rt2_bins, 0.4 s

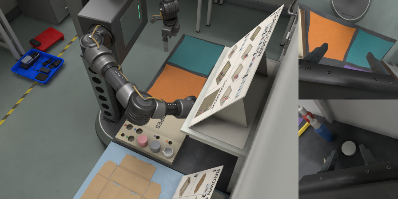R 715 -222 35, 61 35 -71, 50 -86 0, 63. L 314 40 215, 0 0 -100, 0 100 0, 110. Base. Camera 735 -1026 1253, -29 53 -80, 92 39 -8

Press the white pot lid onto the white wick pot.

0 139 134 116 128 128 128 110 128 128 128 128 128 128 0 128 128 128
